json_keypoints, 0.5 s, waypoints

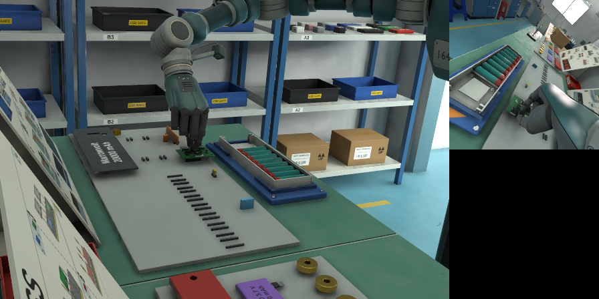R 575 -192 40, -1 0 -100, 2 100 0, 0, tips 15 36 124, 16 59 125, 7 44 69, -10 40 61, -21 40 55. Base. Camera 987 770 419, -42 -84 -35, -90 42 7
{"arm": {"points": [576.6, -191.8, 160.1, 575.0, -201.8, 40.1, 575.3, -181.8, 40.1], "thumb": [15.3, 36.4, 124.3], "index": [15.7, 58.6, 125.3], "middle": [6.7, 43.8, 68.5], "ring": [-9.7, 39.9, 60.8], "little": [-21.1, 39.8, 54.9]}, "base": [0.0, 0.0, 0.000]}

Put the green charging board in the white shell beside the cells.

{"arm": {"points": [503.5, -202.7, 190.1, 503.8, -212.4, 70.1, 503.9, -192.4, 70.1], "thumb": [16.1, 46.2, 120.8], "index": [17.4, 49.0, 122.1], "middle": [6.8, 43.9, 63.7], "ring": [-9.7, 40.9, 57.3], "little": [-21.3, 41.0, 52.0]}, "base": [-0.2, 0.4, -0.001]}
